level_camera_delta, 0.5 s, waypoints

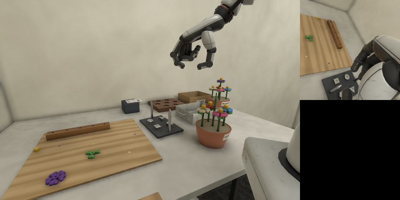R 157 34 546, -6 100 4, -92 -7 38, 26, tips 23 34 155, 24 100 156, 8 62 106, -14 57 94, -30 55 84. Base. Camera 365, 0 27 96, 100 1 0

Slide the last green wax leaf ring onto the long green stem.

R387489479500524502501t500500500i500500499m500500500r500501500l500500500 B500500500
